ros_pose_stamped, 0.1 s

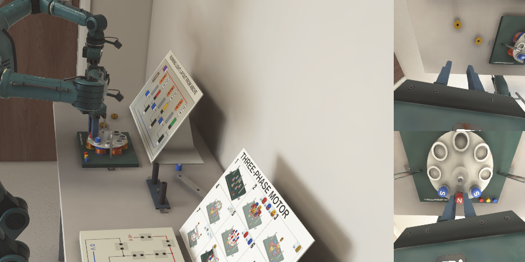R 413 8 72, 0 0 -100, 24 -97 0, 18. L 439 281 177, 0 0 -100, -21 -98 0, 37. Base. Camera 188 -1735 896, 30 86 -41, 95 -27 13
right_pose: {position: {x: 0.4130, y: 0.0083, z: 0.0719}, orientation: {x: 0.993, y: 0.121, z: 0.002, w: 0.001}}
right_gripper: {position: 0.0181}
left_pose: {position: {x: 0.4386, y: 0.2812, z: 0.1771}, orientation: {x: -0.994, y: 0.106, z: 0.000, w: 0.002}}
left_gripper: {position: 0.0366}
base: {forward: 0.0000, left: 0.0000, turn_left: 0.000}

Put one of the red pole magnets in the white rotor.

right_pose: {position: {x: 0.4132, y: 0.0083, z: 0.0687}, orientation: {x: 0.993, y: 0.121, z: 0.002, w: 0.001}}
right_gripper: {position: 0.0001}
left_pose: {position: {x: 0.4386, y: 0.2811, z: 0.1772}, orientation: {x: -0.994, y: 0.106, z: -0.001, w: 0.002}}
base: {forward: -0.0001, left: -0.0001, turn_left: 0.000}
